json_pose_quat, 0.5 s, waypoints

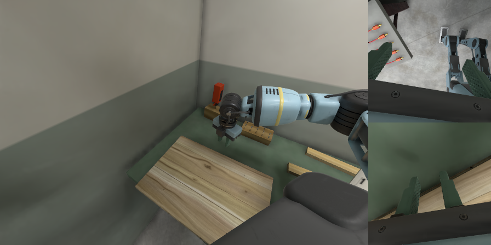R 493 -377 64, 4 -12 -99, -97 -22 -1, 31. L 276 310 294, 0 0 -100, -13 -99 0, 110. Base. Head -25 40. Camera 190 -36 531, 69 -32 -64, -42 -91 0
{"right": {"position": [0.493, -0.377, 0.064], "rotation": [0.032, 0.781, -0.622, 0.053], "gripper": 0.031}, "left": {"position": [0.276, 0.310, 0.294], "rotation": [0.001, 0.998, -0.063, 0.000], "gripper": 0.110}, "base": [0.000, 0.000, 0.000], "head": [-0.434, 0.701]}

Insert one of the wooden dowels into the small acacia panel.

{"right": {"position": [0.508, -0.394, 0.081], "rotation": [0.069, 0.573, -0.806, 0.135], "gripper": 0.018}}
